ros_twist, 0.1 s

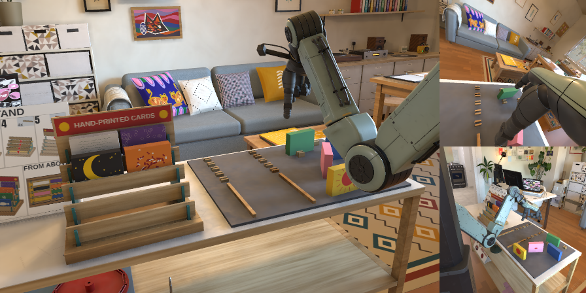R 334 -527 224, 7 -12 -99, -24 -97 10, 83, tips 19 -13 147, 20 125 148, 8 52 89, -13 48 79. Base. Camera 463 467 469, 8 -93 -35, -100 -7 -4

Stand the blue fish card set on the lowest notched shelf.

twist: {linear: {x: -0.170, y: -0.106, z: -0.052}, angular: {x: 0.02, y: -0.12, z: -1.05}}
gripper: {position: 0.083}
thumb: {thumb_x: 0.000, thumb_y: 0.000, thumb_z: 0.000}
index: {index_x: 0.000, index_y: 0.000, index_z: 0.000}
middle: {middle_x: 0.000, middle_y: 0.000, middle_z: 0.000}
ring: {ring_x: 0.000, ring_y: 0.000, ring_z: 0.000}
cmd_vel: {linear: {x: 0.000, y: 0.000}, angular: {z: 0.00}}
